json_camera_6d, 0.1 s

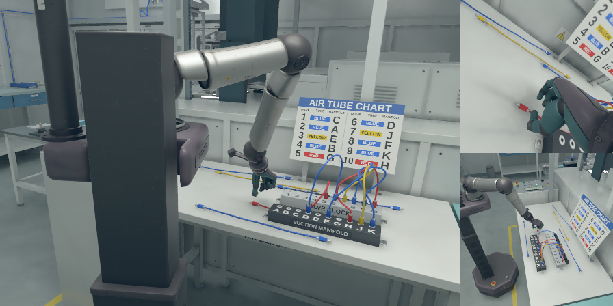R 111 157 1229, -8 94 32, 51 -24 83, 15, tips 17 26 106, 17 68 108, 6 44 74, -10 41 66, -22 39 60. Base. Camera 554, 2 -96 -29
{"arm": {"position": [0.111, 0.157, 1.229], "rotation": [-0.858, -0.226, 0.462, 0.508, -0.237, 0.828], "gripper": 0.015, "thumb": [0.017, 0.026, 0.106], "index": [0.017, 0.068, 0.108], "middle": [0.006, 0.044, 0.074], "ring": [-0.010, 0.041, 0.066], "little": [-0.022, 0.039, 0.060]}, "base": [0.000, 0.000, 0.000]}

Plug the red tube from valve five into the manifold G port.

{"arm": {"position": [0.106, 0.176, 1.237], "rotation": [-0.856, -0.248, 0.454, 0.508, -0.239, 0.827], "gripper": 0.015, "thumb": [0.017, 0.026, 0.106], "index": [0.017, 0.067, 0.108], "middle": [0.007, 0.044, 0.074], "ring": [-0.010, 0.041, 0.067], "little": [-0.021, 0.039, 0.060]}, "base": [0.000, 0.000, 0.000]}
